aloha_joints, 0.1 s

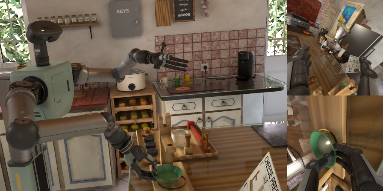R joints 75 64 -85 114 -51 -28 -67, 601 -265 66, 57 15 -81, -78 -21 -59, 0, tips 0 -7 144, 23 5 146, 0 9 146, -23 5 145. L joints 66 54 -41 115 -36 -24 -154, 695 147 455, 85 -51 -7, -44 -78 44, 126, tips 0 76 145, 23 -74 147, 0 -74 147, -23 -74 147. Torso joints 803. Base. Camera 774 -1299 675, -17 95 -26, 98 16 -7
[1.145, 0.946, -0.708, 2.003, -0.623, -0.414, -2.680, 1.00, 0.000, 0.076, 0.145, 0.023, -0.074, 0.147, 0.000, -0.074, 0.147, -0.023, -0.074, 0.147, 1.304, 1.121, -1.491, 1.998, -0.892, -0.490, -1.163, 0.00, 0.000, -0.007, 0.144, 0.023, 0.005, 0.146, 0.000, 0.009, 0.146, -0.023, 0.005, 0.145, 0.803, 0.000, 0.000, 0.000]

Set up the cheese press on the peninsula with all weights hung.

[1.145, 0.948, -0.707, 2.007, -0.623, -0.415, -2.678, 1.00, 0.000, 0.076, 0.145, 0.023, -0.074, 0.147, 0.000, -0.074, 0.147, -0.023, -0.074, 0.147, 1.295, 1.082, -1.492, 1.936, -0.871, -0.486, -1.193, 0.00, 0.000, 0.013, 0.132, 0.023, -0.005, 0.141, 0.000, -0.007, 0.139, -0.023, -0.004, 0.141, 0.803, 0.000, 0.000, 0.000]
